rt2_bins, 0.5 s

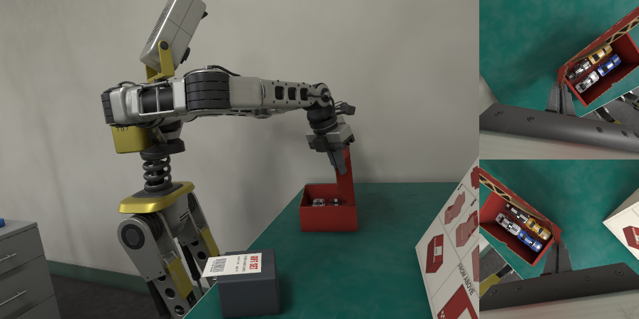R 561 -51 187, 22 25 -94, 78 -62 2, 2. L 555 241 187, 23 -23 -95, -76 -65 -3, 2. Base. Camera 565 -888 379, -31 94 -16, 95 29 -13

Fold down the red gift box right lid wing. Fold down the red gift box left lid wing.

0 115 137 126 134 118 59 247 115 119 126 122 118 198 247 128 128 128
